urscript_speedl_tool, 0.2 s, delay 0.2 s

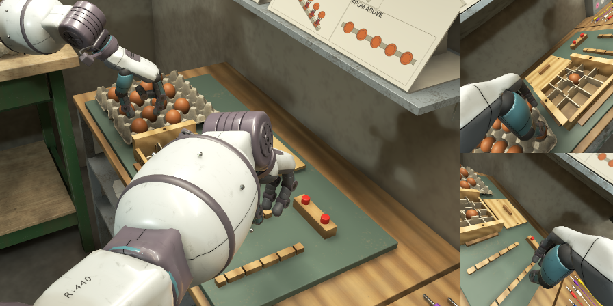R 77 627 702, 0 100 0, 62 0 78, 19, tips 21 38 153, 30 78 155, 6 77 155. L -202 666 1108, 0 100 0, -97 0 -25, 26, tips 21 -26 153, 22 -90 155, 9 -55 93. Base. Camera 801, 1 58 81, 100 -2 0

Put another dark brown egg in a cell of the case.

speedl(in_tool([0.000, 0.000, 0.000, 0.00, 0.00, 0.00]), a=5) # right
rq_move(213) # right
set_thumb([0.000, 0.000, 0.000]) # right
set_index([0.000, 0.000, 0.000]) # right
set_middle([0.000, 0.000, 0.000]) # right
speedl(in_tool([-0.027, 0.012, 0.047, -0.01, 0.00, -0.06]), a=5) # left
rq_move(200) # left
set_thumb([0.000, 0.000, 0.000]) # left
set_index([0.000, 0.000, 0.000]) # left
set_middle([0.000, 0.000, 0.000]) # left
set_base([0.000, 0.000, 0.00])
